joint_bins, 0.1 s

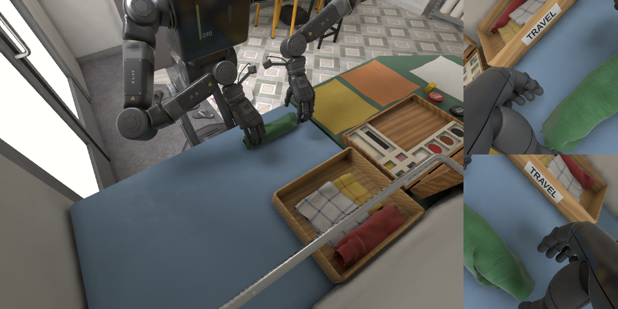R joints 51 31 -67 130 23 -97 65, 389 -57 68, 1 0 -100, 98 19 1, 70, tips 15 4 125, 21 89 126, 4 89 125, -13 90 122, -27 92 108. L joints 104 45 -125 134 34 -65 98, 391 136 68, 1 0 -100, -98 18 -1, 80, tips 15 1 125, 21 -94 126, 4 -94 126, -13 -95 122, -27 -93 108. Torso joints 262. Base. Camera 793 -368 663, -50 29 -82, 52 85 -2

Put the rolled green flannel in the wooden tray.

126 129 127 127 126 131 128 185 128 128 128 128 128 128 128 128 128 128 128 128 128 128 128 125 128 127 126 126 129 129 213 128 128 128 128 128 128 128 128 128 128 128 128 128 128 128 128 128 128 128
